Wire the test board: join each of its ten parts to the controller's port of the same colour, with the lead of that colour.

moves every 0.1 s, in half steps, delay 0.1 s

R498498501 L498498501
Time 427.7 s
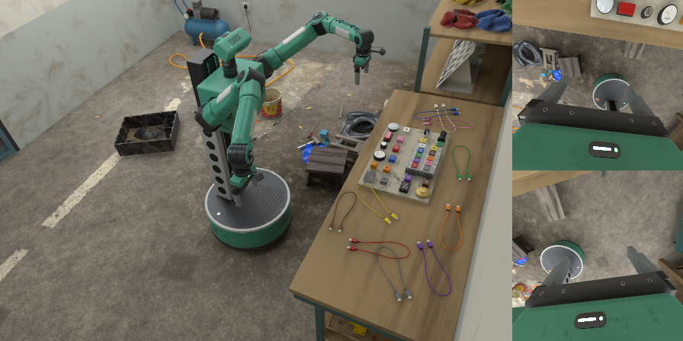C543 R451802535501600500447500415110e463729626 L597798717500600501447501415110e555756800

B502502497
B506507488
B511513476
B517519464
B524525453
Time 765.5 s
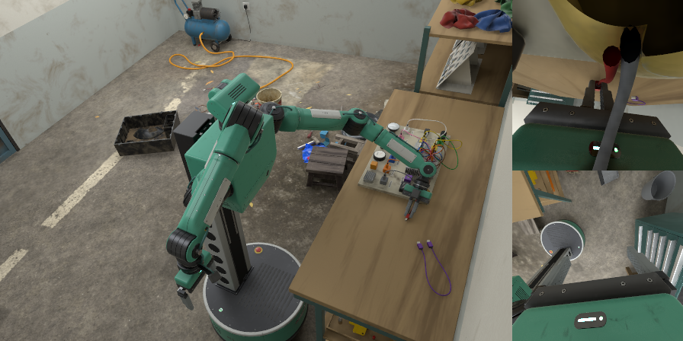C543 R424769412500600500451500413110e465677488 L617871547456569443580501440011e571795628

L496456500510500493500e508460516
L497424499516500488500
L496400497520500486500
L497380499523500483500
L498372501526500481500e509410514
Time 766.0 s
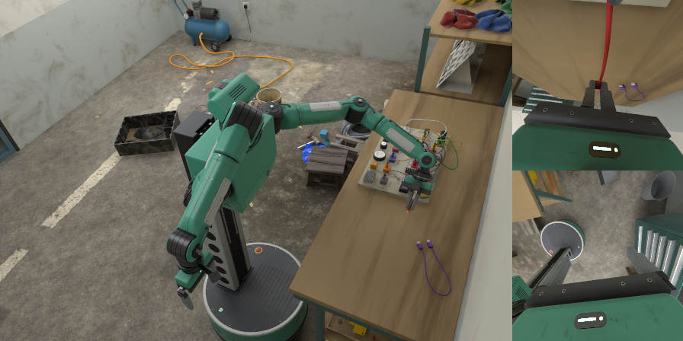C543 R424769412500600500451500413110e464677488 L617854546463580452580501440011e573784634

L498368505528498480500e505406511
L499372521530498479500e502412508
L503396556530498479500
L506422592530498479500
L508460618529496482500
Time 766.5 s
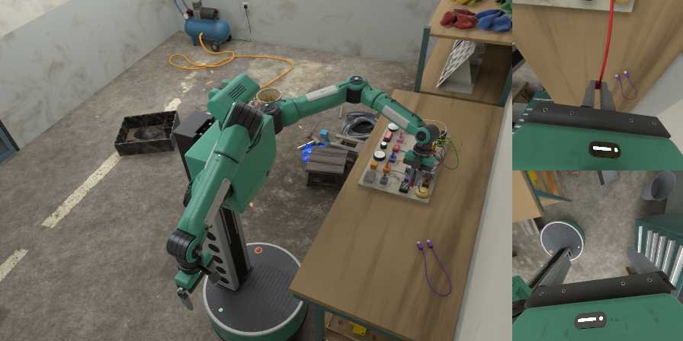C543 R424769412500600500451500413110e465677488 L618823554481595475581501442011e573761641

L511484630525496483500e469482566
L513496634522496485500e466490567
L511498634523496487500e461494567
L510498633523496487500e464500559
L509496631523496487500e461504558
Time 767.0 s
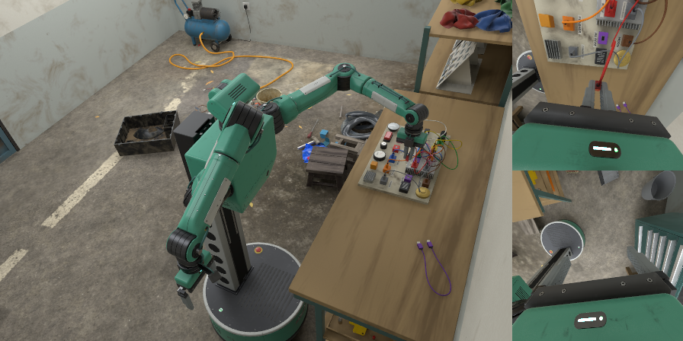C543 R424769412500600500451500413110e465678488 L622820589496600496584501445011e563756660

L510498633524496486500e461506554
L510498633524496486500e457504554
L512496632522496485500
L512498632524496484500
L511510630528494484500
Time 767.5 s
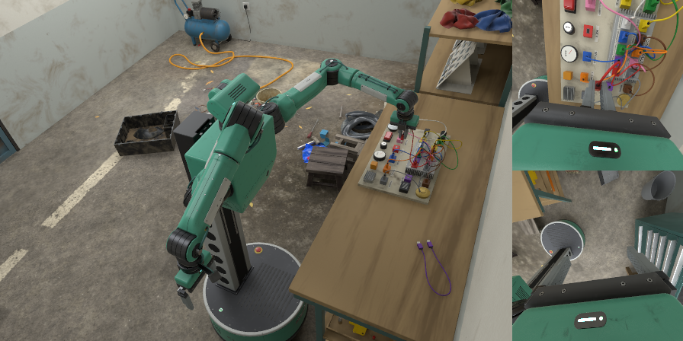C543 R424769412500600500451500413110e465678488 L626819624509598516586501448011e552757676

L509528622533494482500
L506566592541496478500
L504598556545498474500e509512491
L502606523542500476500
L500594504535500481500
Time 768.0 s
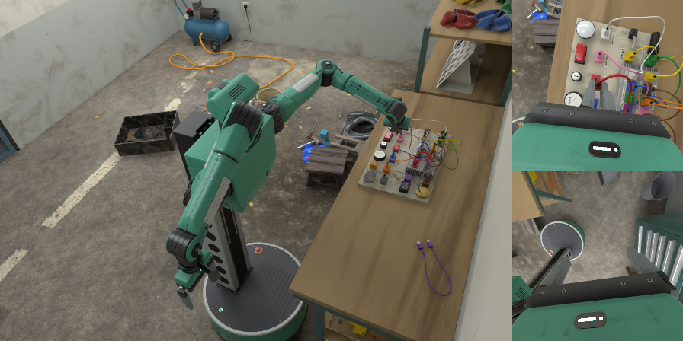C543 R424769412500600500451500413110e465678488 L628835649526584548587501452011e546762682

L497576499526500485500
L497554499519500489500
L496528500510500493500
hold
hold
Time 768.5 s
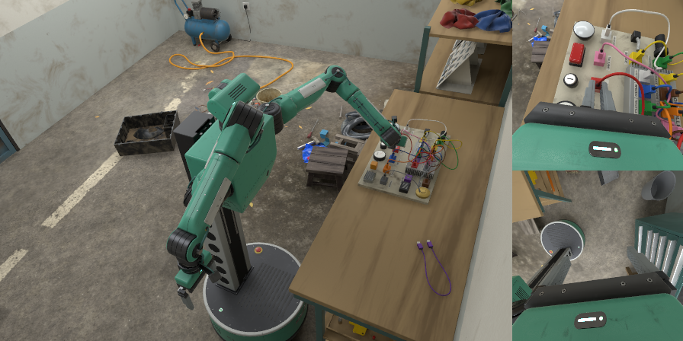C543 R424769412500600500451500413110e465678488 L628851649534570563587501452011e553766674

hold
L504514509
L510528517
L508524516
L504508509
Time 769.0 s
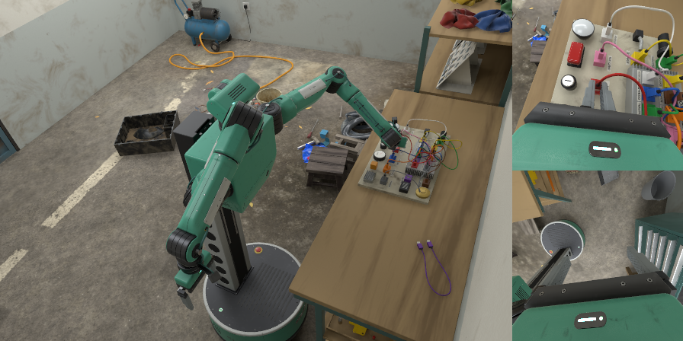C543 R424769412500600500451500413110e465678488 L630855652534571562588501452011e554767673

L500498504
L499496503
hold
L497500499
L497508499e507498492
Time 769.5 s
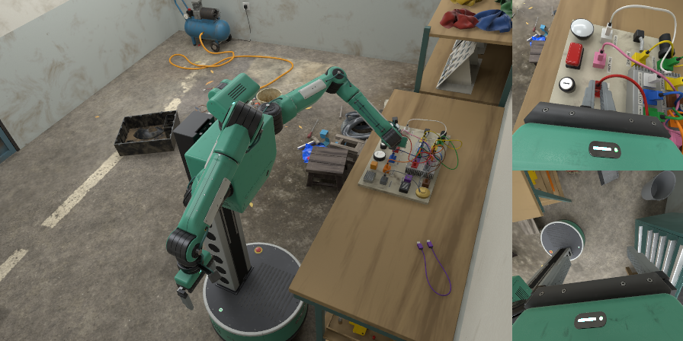C543 R424769412500600500451500413110e465678488 L631855653534571562587501451011e554767673

L497512499e510498489
L499508498
hold
hold
hold
L498508501
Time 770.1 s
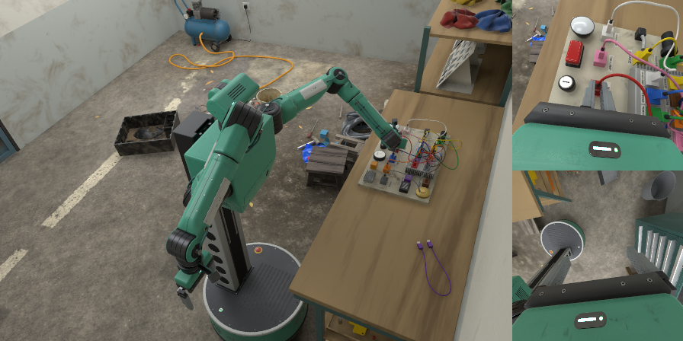C543 R424769412500600500451500413110e465678488 L630857653534570563588501452011e555767672

L498514501
L500520500e501516497
L500524500e501520497
L498526501
hold
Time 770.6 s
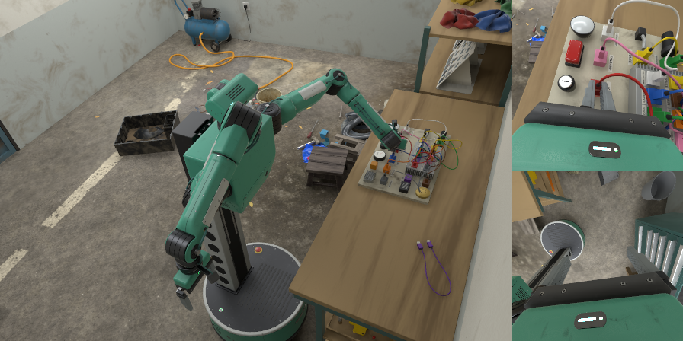C543 R423769412500600500451500413110e465678488 L630858653534569563588501452011e555769672

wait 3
L498528501
hold
hold
L500522500488502508500
L501518502481502511500
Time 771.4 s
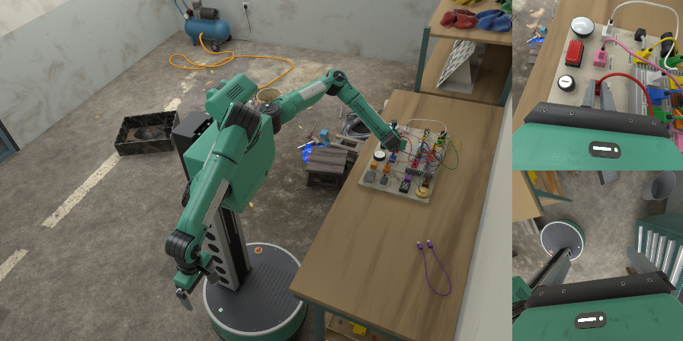C543 R423769412500600500451500413110e465678488 L630858653535569564588501452011e556769671

L502514504479500512500
L500512504482500509500
L499512503493500503500
L499512498505500496500
L498510496514500491500
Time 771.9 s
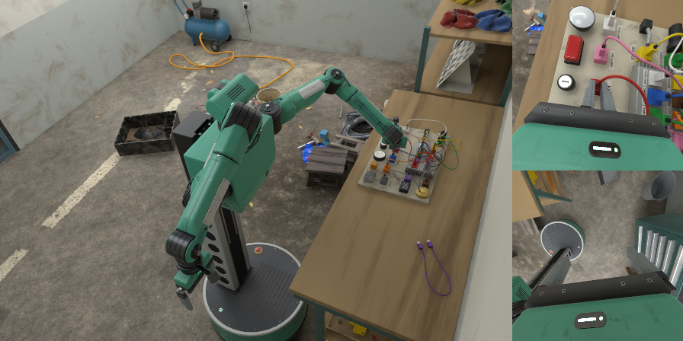C543 R424769412500600500451500413110e465678488 L631859653530577557587501452011e553769674

L497510495519502489500
L497512495521502488500
L497512495521504488500
L497512495509504496500
L496512497495504503500
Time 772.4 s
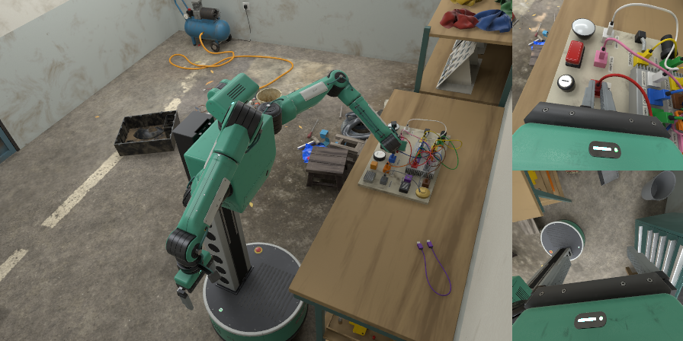C543 R424769412500600500451500413110e465678488 L630859653536564568588501453011e557771670

L497512499486504507500
L499510498486504507500
L498510496489504505500
L498510496
hold
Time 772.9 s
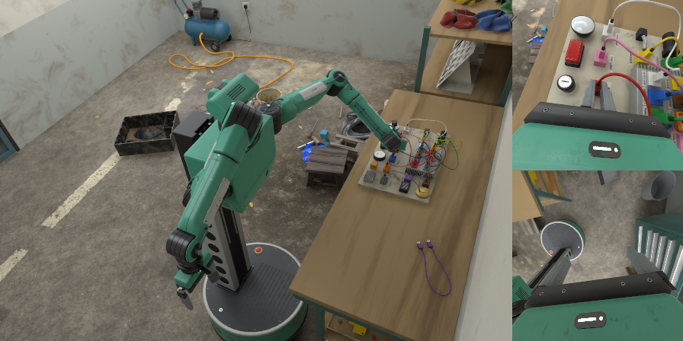C543 R424769412500600500451500413110e465678488 L630859653534569564588501452011e555770672

hold
L498502496
L498496496496502502513
L498494496496502502500
hold
hold
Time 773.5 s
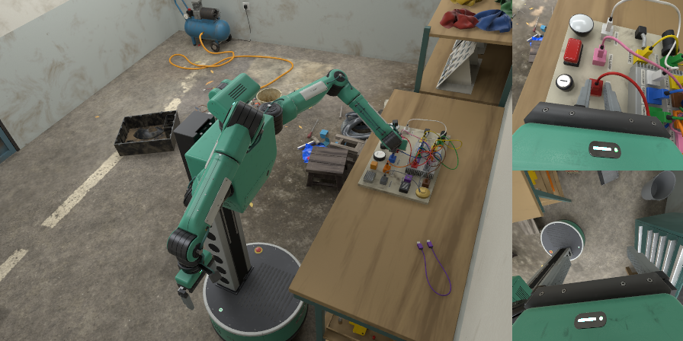C543 R425769412500600500451500413110e465678488 L631859652534570563588501452024e555770672

hold
L496496497
L496494495
L492484488e505492496
L486472480e502486499
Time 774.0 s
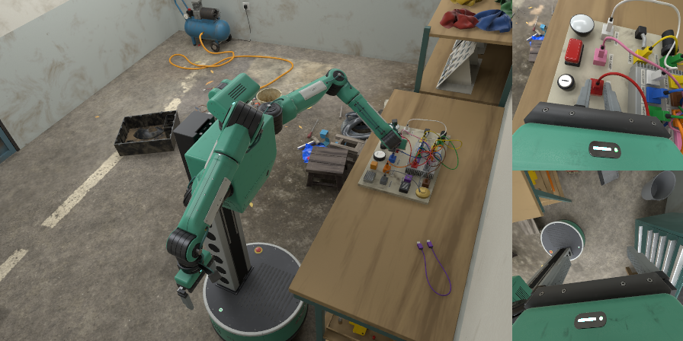C543 R424769412500600500451500413110e465678488 L630858652534570563588501452024e554770673

L483444473
L483418473496502502500
L486390480483510510500
L489374487469520519500
L491378477462532527500
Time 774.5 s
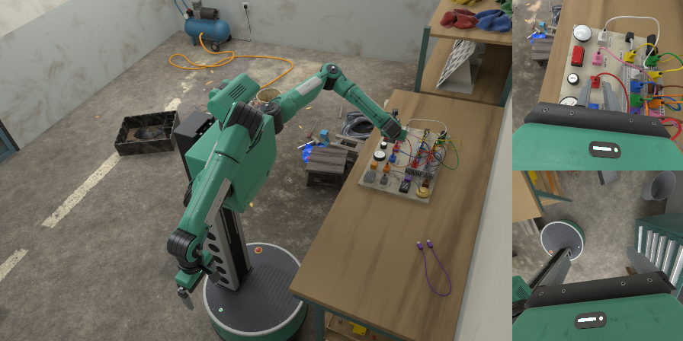C543 R424769412500600500451500413110e465678488 L627838646533577555585501447024e549765678

L492396455463542529500
L492436418474552524500
L490474385486556518500e525484477
L490498367493558512500e542480462
L490502367495556509503
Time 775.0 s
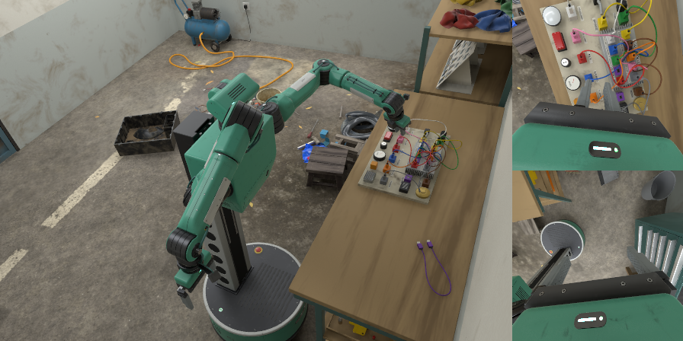C543 R424769412500600500451500413110e465678488 L625820627530593521554502416024e544762684

L486504369497556508500
L487504371497556508500
L489504370497556508500e552484437
L491506369498556510500
L493504368500556509500
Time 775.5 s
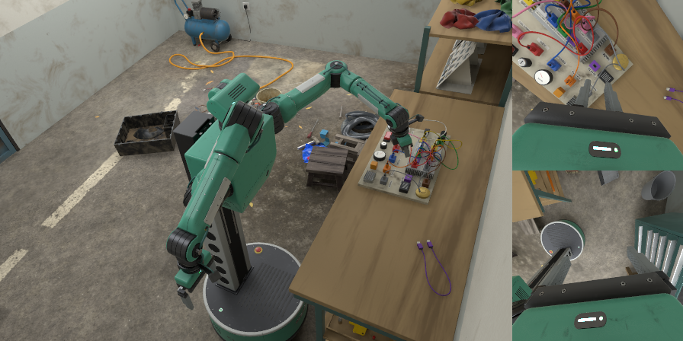C543 R424769412500600500451500413110e465678488 L623822592528596503505502400027e556758670

L491504369500556509500
L491502369500556509500e550492410
L491504369502558508500e550492396
L493504368503558507500e544494393
L493504368503556507503
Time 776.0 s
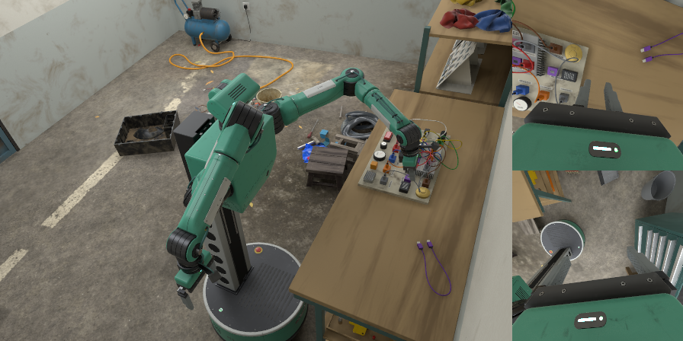C543 R424769412500600500451500413110e465678488 L621824557517598492454501411027e570755647

L493504370505556506500
L493504370505556506500
L493508370507556505500e518510365
L495518374506556504500e510516358
L497550391508556503500
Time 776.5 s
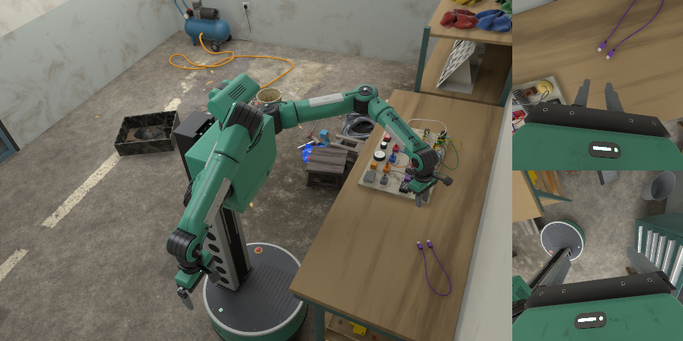C543 R424769412500600500451500413110e464678488 L620826522506599492416500445030e578757615

L496586418508552503500
L501610455508540503500
L502622486507530501500e489570439
L502614504506522499500e488560457
L500596504504518500500e486554462
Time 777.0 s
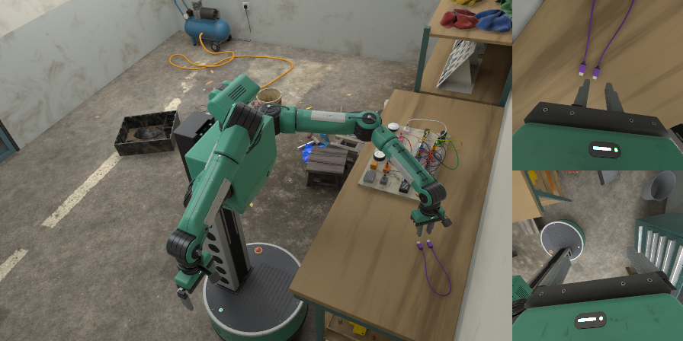C543 R424769412500600500451500413110e464678488 L620852507500600498402500481030e576771589

L499574503504514498500
L499554503504510498500
L499526503
L500506504
hold
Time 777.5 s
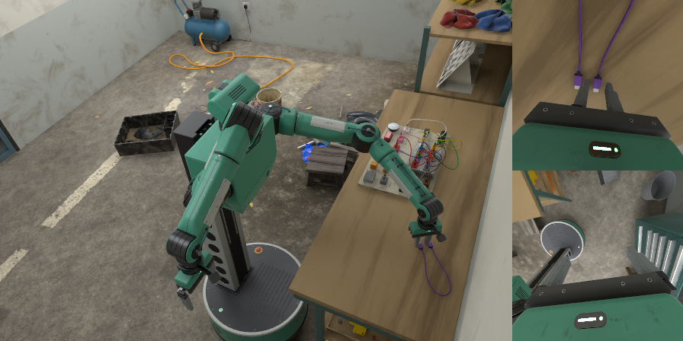C543 R424769412500600500451500413110e464677488 L620867507500600501400500490030e574781582

hold
L498498501
hold
L498506501
L496520502
L496528502
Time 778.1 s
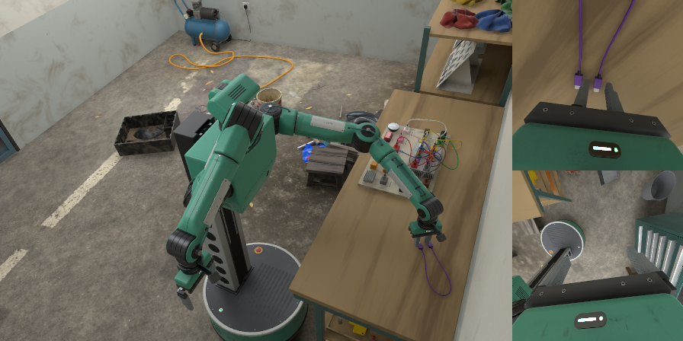C543 R424769412500600500451500413110e464677488 L620867507500600501400500490030e573781582

L496522502
L496512502
L496504502
hold
L498498501500498500470
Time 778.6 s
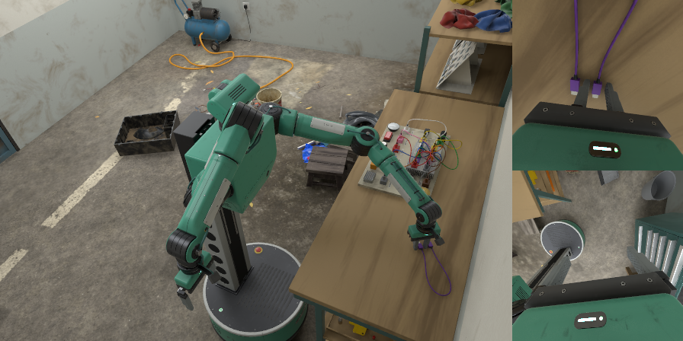C543 R424769412500600500451500413110e464677488 L619872507500600501400500490030e573785581

hold
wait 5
L499498503
L500500504
hold
hold
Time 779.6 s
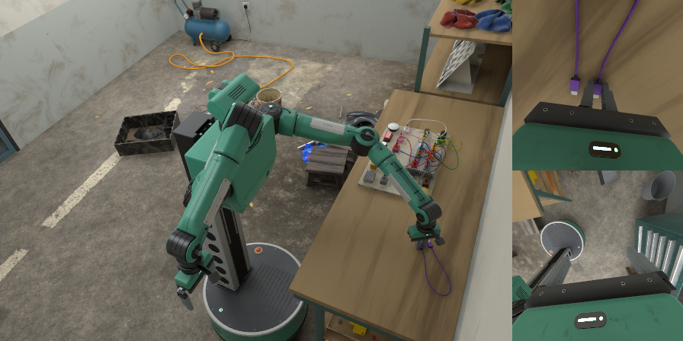C543 R424769412500600500451500413110e464677488 L619872507500600501401500489015e573785581

hold
L498482505500506500500
L495468513500512500500
L489470541498524501500e516474552
L477486573500536500500e519476582
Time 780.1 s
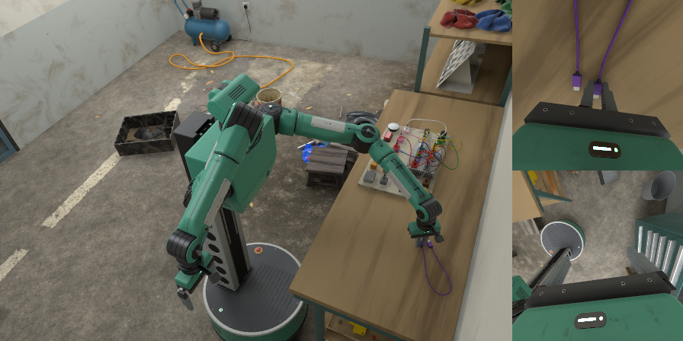C543 R424769412500600500451500413110e464678488 L619869509500600501400500496015e574783584

L471494593500546500500e517480601
L470498599500548500500e512486603
L473502588501542502500e504492587
L479506568501534502500e499498563
L486516536500522500500e499506529
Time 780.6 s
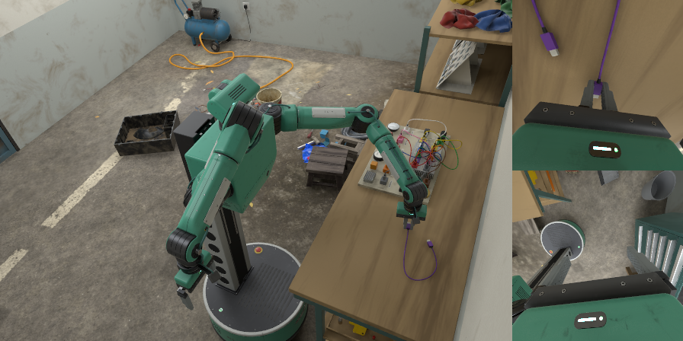C543 R424769412500600500451500413110e464678488 L613868532500600501406500534015e577777609

L493524514500512500510e499514503
L498514501500506500509
hold
hold
L498498501504500498500
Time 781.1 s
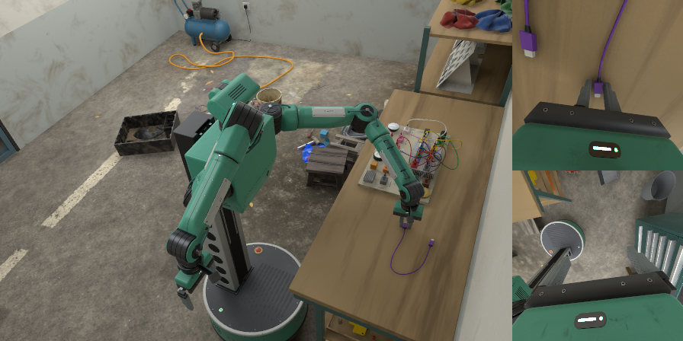C543 R424769412500600500451500413110e464677488 L612872535500600500409500542024e577778613

L498496501522500490500
L498492501542500482500
L500488500553498477500
L500488500557498475500e489490390
L498488501556500473500e483496382
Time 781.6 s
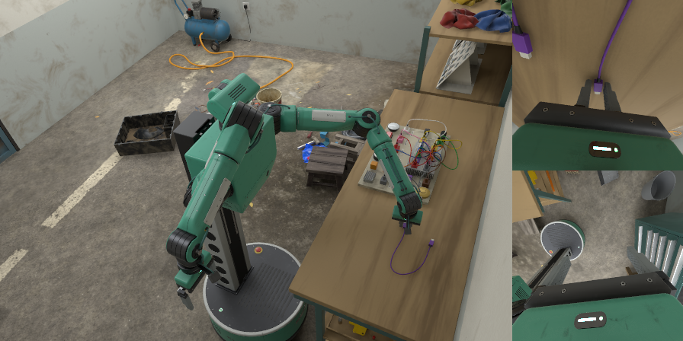C543 R424769412500600500451500413110e464677488 L612871535513595530409499541024e577776600

L498488501554500474500
L499490503555500476500
L496492502551500478500
L496494500532500484500
hold
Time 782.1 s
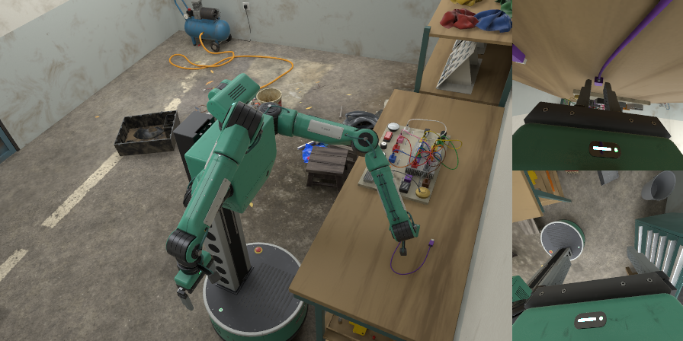C543 R424769412500600500451500413110e464677488 L612868535531566569409500541024e571779573

L500498504502500499500
hold
hold
L497500499500490500500
L496504500500480500491
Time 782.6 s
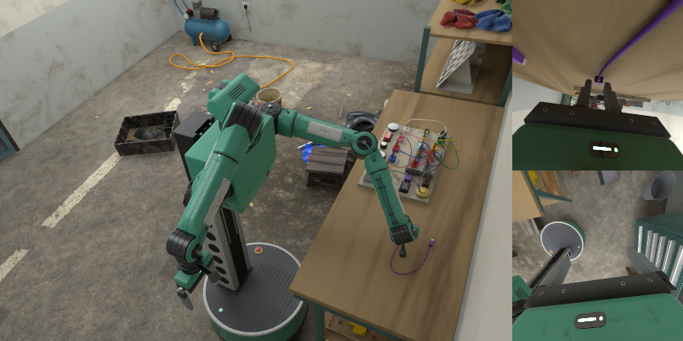C543 R424769412500600500451500413110e464677488 L612868535531564570409500541024e569780570

L496502500500484500500
hold
hold
L499500503
L499502503
L499506503
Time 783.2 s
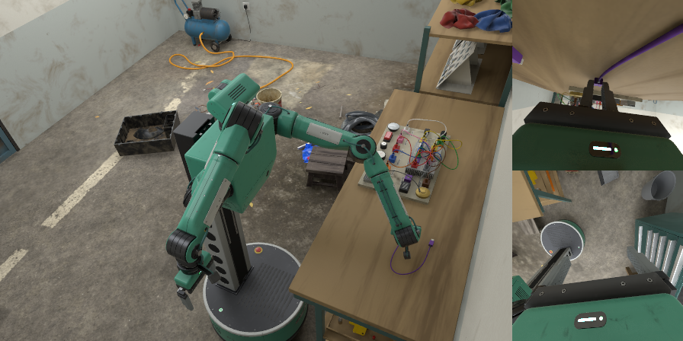C543 R424769412500600500451500413110e464677488 L611869535525564573405500532016e568783568

L499508503
L499508503
hold
hold
L499502503498500501492
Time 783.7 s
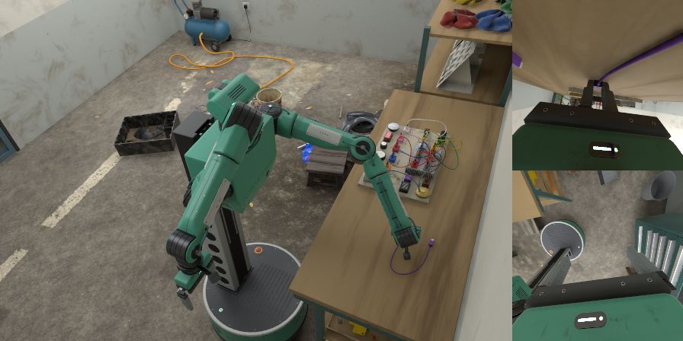C543 R424769412500600500451500413110e464677488 L612870534525563573405500532016e567784567

L499502503498500501492
L499502503498500501492
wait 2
L499494503
L499484503496498502500
L499466503494494501500e509472509
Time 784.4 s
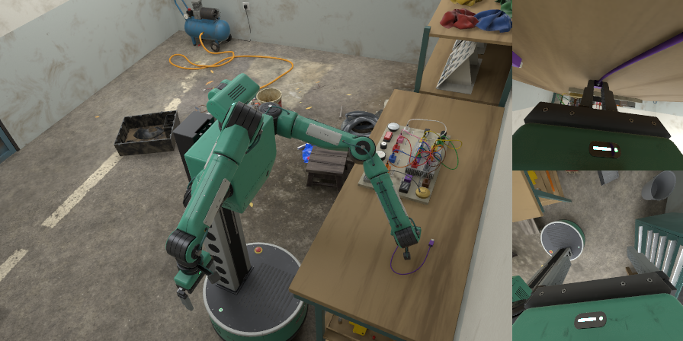C543 R424769412500600500451500413110e464677488 L611870534525564573405499532015e568784567

L495450504492492502500
L493430503484486503500
L491414504477478507500
L491396504469472506500e526432568
L487386506462466505500e524428582
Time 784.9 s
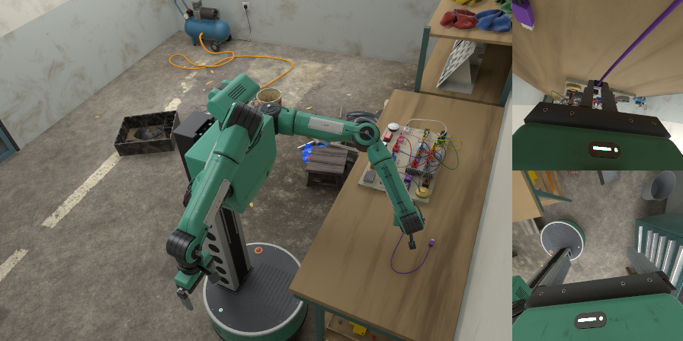C543 R424769412500600500451500413110e464677488 L611855535515573567402500522015e573772576

L484380503455462504500e521434594
L481378502450458502500e514438604
L479378503450456497500
L477378502451454495500
L471384500451456490500
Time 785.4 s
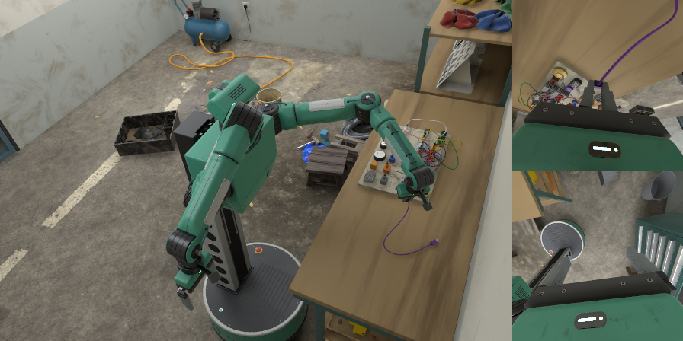C543 R424769412500600500451500413110e464678488 L607825535497594534401501487015e577754603

L471388499451456486500e486462604
L466392498453456480500
L463394498454456478500
L458400496457456474500
L457404494459456471500e476474565
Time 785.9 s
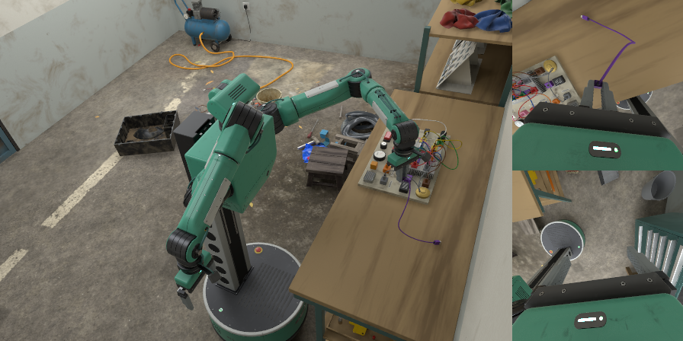C543 R424769412500600500451500413110e464678488 L599796535507599491414501448015e573745631

L457406494462456467500e475466550
L458408496466458465500e478464533
L463418496471464467500e484466512
L469434495478470473500
L479470499485476478500
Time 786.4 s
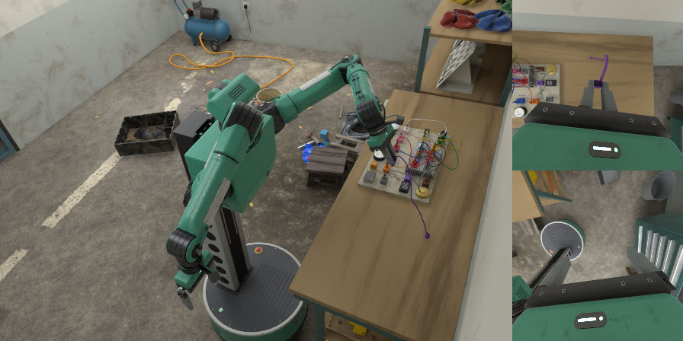C543 R424769412500600500451500413110e465678488 L589772533543585469440501420015e567736643

L488510508490482485500
L499554516494490492500
L508586525
L519600540e497552541
L529596557e486552558
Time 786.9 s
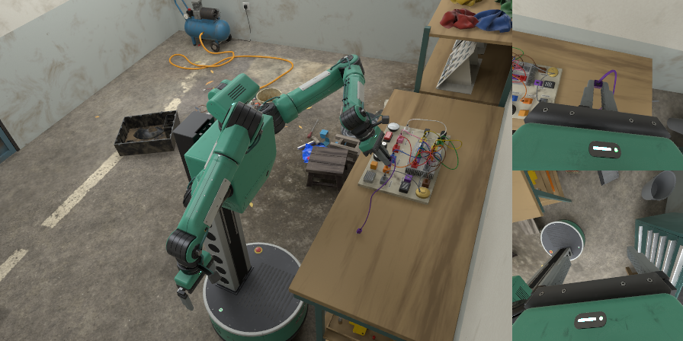C543 R424769412500600500451500413110e465678488 L587778536557576469452500412015e567740646

L541576576e472552576
L549556589e459550586
L557540597e449540589
L558534599
L558530599
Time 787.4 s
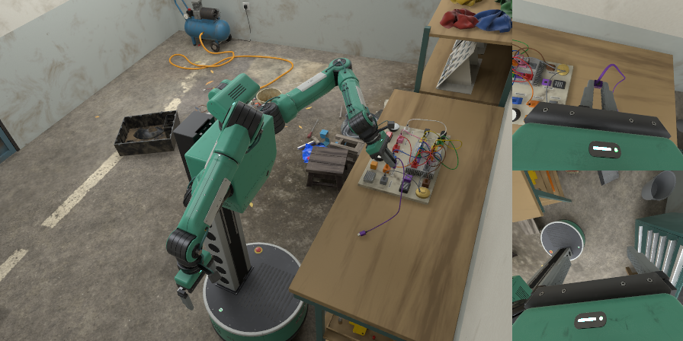C543 R424769412500600500451500413110e465678488 L599797556557576469452500412015e559752666

L561532600
L560532598
L558532599
L557536597
L555546591
